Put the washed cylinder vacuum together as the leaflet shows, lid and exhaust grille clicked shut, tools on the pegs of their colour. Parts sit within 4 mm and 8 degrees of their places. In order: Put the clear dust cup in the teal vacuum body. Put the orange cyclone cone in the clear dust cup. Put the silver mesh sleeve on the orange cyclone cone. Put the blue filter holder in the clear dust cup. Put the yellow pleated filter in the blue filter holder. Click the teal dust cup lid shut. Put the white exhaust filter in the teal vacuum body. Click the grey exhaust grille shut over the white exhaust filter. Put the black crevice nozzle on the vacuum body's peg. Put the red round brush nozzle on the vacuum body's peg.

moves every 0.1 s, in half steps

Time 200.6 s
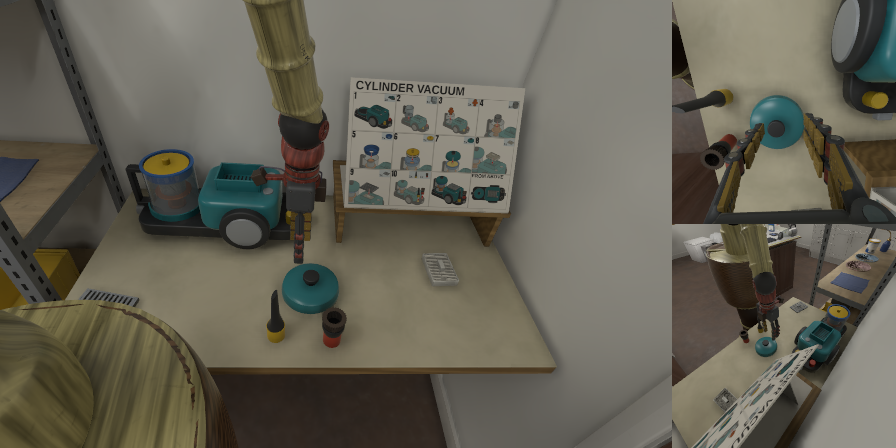C540 R491639400499600499500501600060e470479354

R537536474
R521530485
R507520494
R501512496
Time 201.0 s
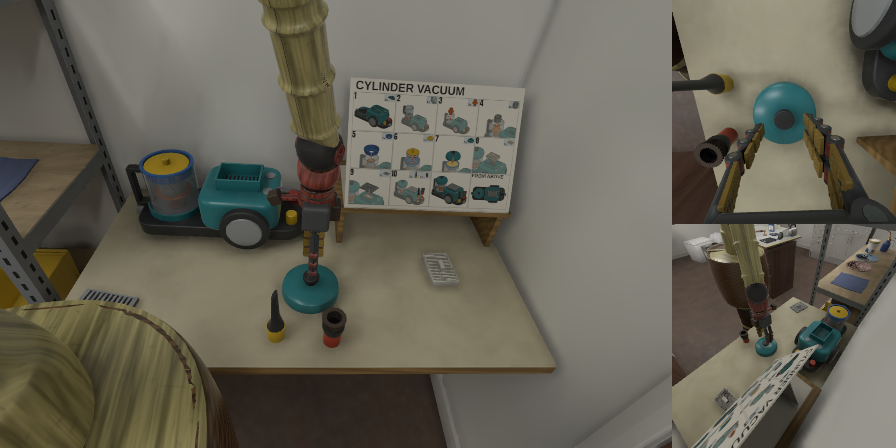C540 R499647395500600499500501600060e475485355

hold
hold
hold
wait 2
R495496497
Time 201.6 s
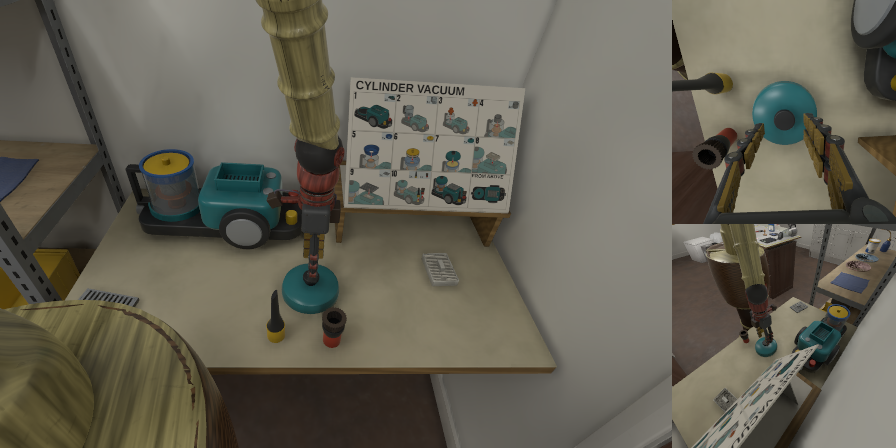C540 R499648395500600499500501600060e476485355

R493496497
hold
hold
hold
